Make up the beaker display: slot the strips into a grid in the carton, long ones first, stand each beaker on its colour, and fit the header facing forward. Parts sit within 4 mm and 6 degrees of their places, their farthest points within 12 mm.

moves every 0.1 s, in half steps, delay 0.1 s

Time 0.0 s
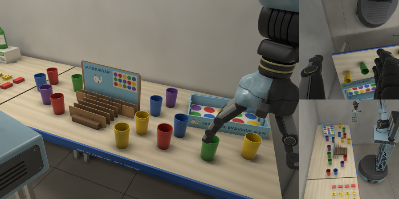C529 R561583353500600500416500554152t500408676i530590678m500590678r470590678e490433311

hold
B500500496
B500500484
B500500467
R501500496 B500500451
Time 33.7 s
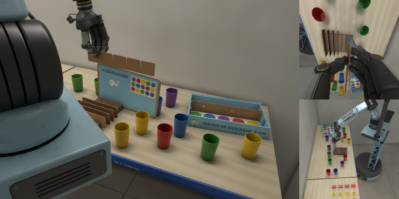C529 R446576488516599505539489591000t500488675i530509678m500509678r470509678e401440399

R616490475499494498500
R617496479499494498500
R615502483498494501500
R618506486498496501500
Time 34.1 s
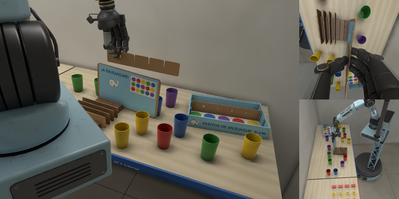C529 R469575483516599505535489593000t500488675i530509678m500509678r470509678e414435399

R619510491500496500500e564504528
R616512490502494499500e562508529
R616516490502494499500e565510529
R618518489500494500500e571512530
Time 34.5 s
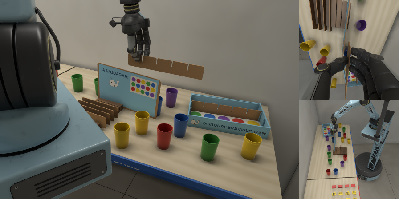C529 R493577481515599505532490594000t500488675i530509678m500509678r470509678e427436404

R618520489e574516530
R615524486500496500500e575518529
R612530486503494500500e577520528
R613534483503494500500
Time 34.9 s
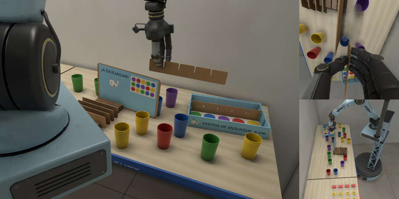C529 R519582479515599506528490595000t500488675i530509678m500509678r470509678e446440412

R611538481501494502500
R607542480500494500500
R605548476500494500500
R600554477
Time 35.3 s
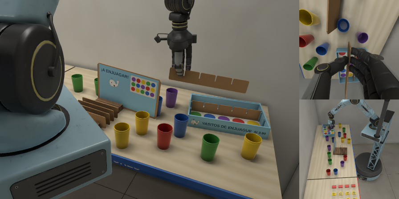C529 R541591475514599506524490597000t500488675i530509678m500509678r470509678e463446417

R601558475502496499500
R593564478502494499500e581546517
R580570478e578550516
R557568484e562546516
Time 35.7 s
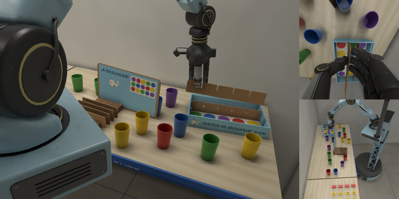C529 R558602471514599507521490597000t500488675i530509678m500509678r470509678e476452420

R531556493503498500500e541534513
R507536496e520520509
R499518498e507508505
hold
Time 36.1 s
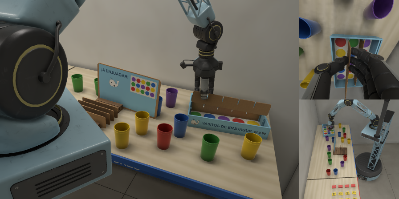C529 R563612470513599508520489597000t500488675i530509678m500509678r470509678e486460423

hold
hold
R500508503
R501516507
R499520506
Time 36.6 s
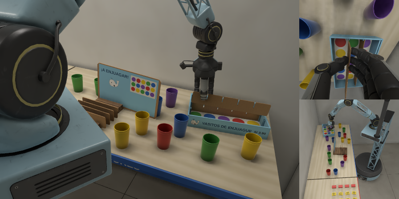C529 R563613470513599508520489597000t500488675i530509678m500509678r470509678e486461424

R500518503t500511495r500494498
R500514500
R502514499
R500514500499500498500
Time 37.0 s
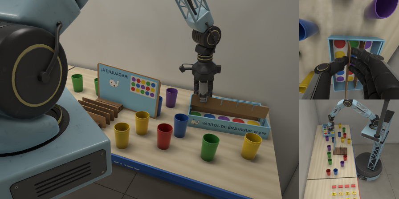C529 R563617471513599508520489597000t500488675i530509678m500509678r470509678e488463425

R497514497499500496500
R496514498
R496516498500498497500
R499516498500498497500
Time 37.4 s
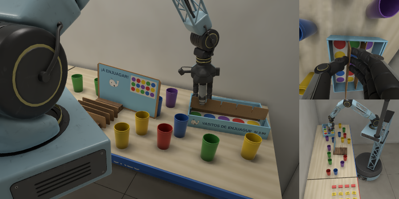C529 R563620470515599508520489597000t500488675i530509678m500509678r470509678e487465426

R499514498
R498508501499500498500
R500504500
hold
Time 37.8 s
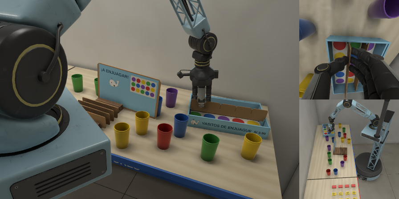C529 R563622470516598508519489598000t500488675i530509678m500509678r470509678e487466427

hold
hold
R500510500502500499500
R500522500
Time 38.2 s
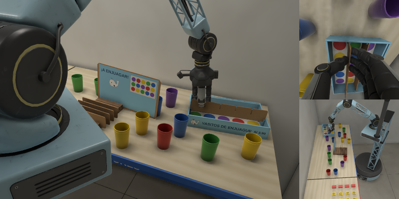C529 R563622470516598507519490598000t500488675i530509678m500509678r470509678e487466427

R499532498
R499534498502500499500
R499530498
R499526498
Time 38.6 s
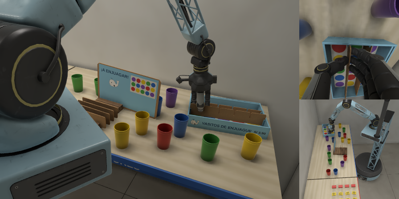C529 R562629470517598508519488597000t500488675i530509678m500509678r470509678e490470428

R500520500
R500516500
R500508500
hold
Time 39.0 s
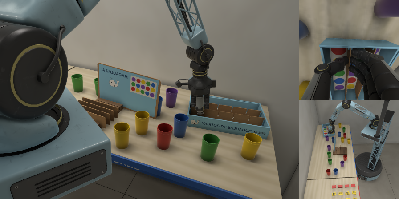C529 R563632470517598508519488597000t500488675i530509678m500509678r470509678e491472429

R500500500
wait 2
Rt500505498i500497499m500497499r500497499
R500498500t500499500i500499500m500499500r500499500
Ri500501500m500501500r500501500
hold
Rt500500499i500501500m500501500r500501500
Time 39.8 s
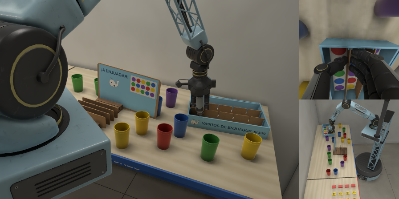C529 R563632470517598508519488597001t500486676i530510678m500510678r470510679e491472429

Rt500499500i500502500m500502500r500502500
Rt500495500i500506500m500505500r500505500
Rt500492500i500507500m500507500r500508499
Rt500494500i500505500
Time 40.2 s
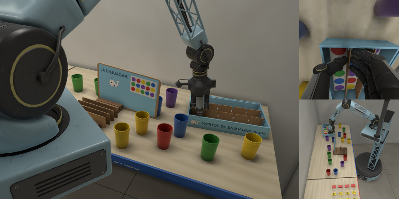C529 R563632470517598508519488597007t500483675i530514678m500513678r470513679e491472429

Rt500498500
R500486500i500501500
R499470498
R495448494503502500500
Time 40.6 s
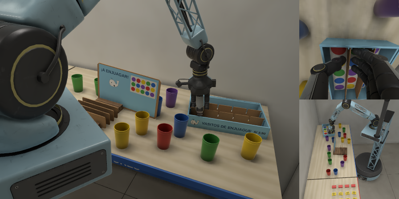C529 R563631470517598509519488597015t500479675i530518678m500518678r470518678e491472429

R489434486
R470430470506504501500
R443440449507506502500
R423456431507506502500e476420439
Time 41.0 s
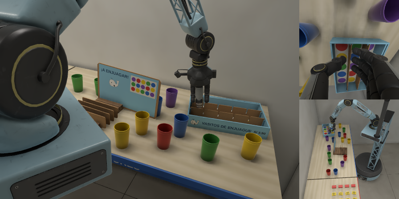C529 R556617465517598512522485596015t500480675i530518678m500518678r470519678e486457420

R414468426507504502500e481428438
R409480427507504502500e489434436
R408486428507506505500e500442433
R404490434507506505500r500499500
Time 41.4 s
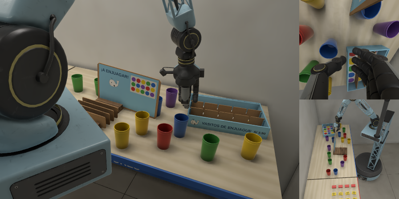C529 R541613452517597516525480595015t500480675i530518678m500518678r470519678e484446410

R398492444505504503500
R389494459507504502500
R385498470507506502500
R384500481507506502500
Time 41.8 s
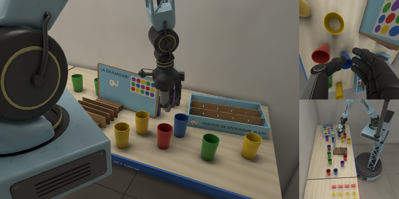C529 R517611441517596521529475592015t500480675i530518678m500518678r470518678e485435395

R384502494507504502500
R381506507508504504500
R383508515508504504500
R383508518507504502500
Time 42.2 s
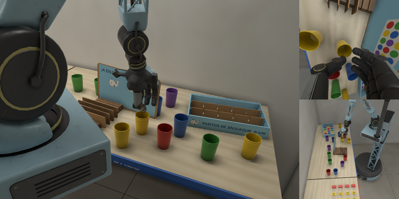C529 R497611441517595525532471590015t500480675i530518678m500518678r470518678e484434393

R383508521507504502500
R383508521507502502500e474514534
R386510521507502502500e472518538
R384510520507504502500m500499499
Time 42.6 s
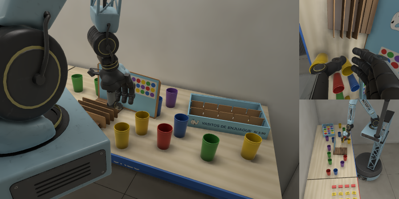C529 R471613446517594529535467588015t500480675i530518678m500518678r470518678e477436401

R383512521507504502500t500503499i500498499m500497499r500498499
R383512521508504501500t500501500i500499500m500499500r500499500
R386514521508504501500t500501500i500499500m500499500
R394520519508504501500t500504499i500498500m500498500r500498500
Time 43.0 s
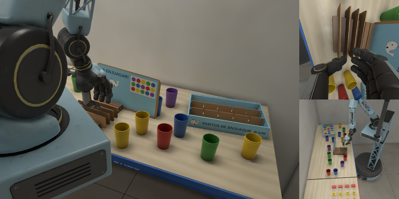C529 R447616450517593534538462585012t500481675i530517678m500516678r470517678e466441411

R410526517506502501500t500500501i500500501m500501500r500501500
R439532511506502501500i500501500r500501500
R469534507i500501500
R493526501
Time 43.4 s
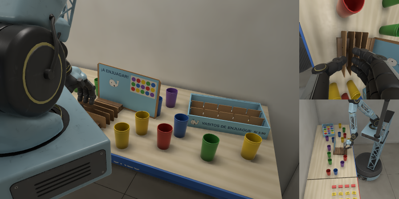C529 R434622452518591536539459582012t500481676i530517678m500517678r470517678e459450421

R500512500
hold
hold
hold
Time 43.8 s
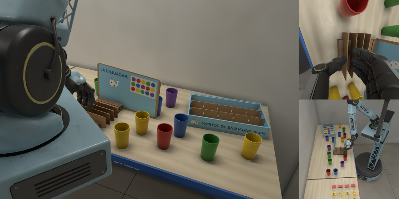C529 R434623452518591537539459582013t500481676i530517678m500517678r470517678e460451423

R501510502
R501520502
R501528502
R501528502502500499500
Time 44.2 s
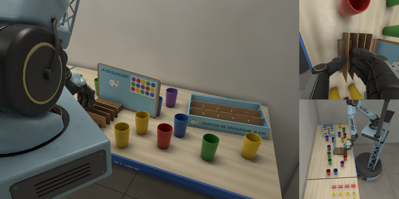C529 R434627453518591537539459583013t500481676i530517678m500517678r470517678e461455425

R502526499
R502522499
R502514499
hold
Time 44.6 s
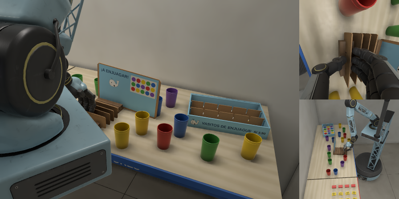C529 R434631453518591537539459582013t500481676i530517678m500517678r470517678e461460429

hold
Rt500502500i500499501m500499501r500499501
Rt500505499i500496500m500496500r500496500
Rt500505500i500495500m500495500
Rt500505500i500495500m500494500r500495500
Rt500504500i500495500m500495500r500496500
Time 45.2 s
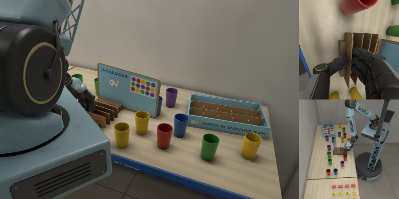C529 R434631453518591537539459582005t500485676i530513678m500513678r470514678e461460429

Rt500502500i500495500m500495500r500495500
Rt500499500i500499500m500500499r500495500
Rt500504499i500499499m500498499r500499500
Rt500509496i500497498m500496498r500499498
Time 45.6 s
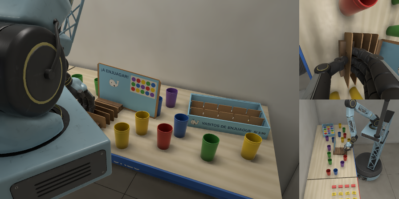C529 R434631453518591537539459582002t500485676i530510679m500510678r470510679e461460429

Rt500513495i500494498m500494498r500497498
Rt500512495i500494498r500495498
Rm500494498r500495498
hold
